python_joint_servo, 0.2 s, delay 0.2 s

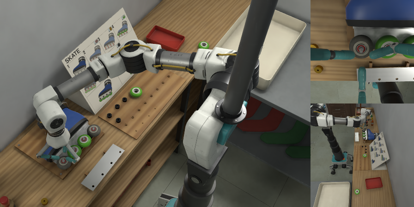R joints 77 -6 -94 60 -100 81 8, 494 210 94, 0 0 -100, -51 -86 0, 30, tips 0 -22 167, 19 11 167, -18 10 168. Torso joints 445. Base. Camera -178 689 1487, 30 -52 -80, -84 -55 4
arm.servo_j([1.346, -0.110, -1.642, 1.050, -1.749, 1.417, 0.145])
arm.gripper.move(0.030)
arm.move_thumb(0.000, -0.022, 0.167)
arm.move_index(0.019, 0.011, 0.167)
arm.move_middle(-0.018, 0.010, 0.168)
torso.move(0.445)
base.move(0.000, 0.000, 0.000)

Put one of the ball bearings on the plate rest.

arm.servo_j([1.326, -0.123, -1.651, 1.010, -1.758, 1.396, 0.125])
arm.move_index(0.018, 0.010, 0.167)
